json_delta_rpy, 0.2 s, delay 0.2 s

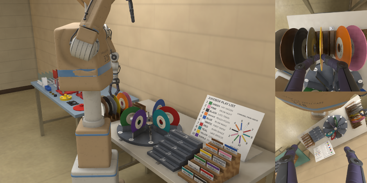R 236 57 790, 14 0 -99, 0 100 0, 126, tips 0 -74 146, 0 74 147. L 81 582 180, -4 -3 -100, 82 57 -5, 0, tips 0 7 146, 0 -8 147. Base. Camera 237 -1470 880, 1 95 -31, 100 -2 -1

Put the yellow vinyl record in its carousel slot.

{"left": {"position": {"x": 0.4, "y": -0.1, "z": 3.0}, "thumb": {"thumb_x": 0.0, "thumb_y": -1.0, "thumb_z": 0.2}}}
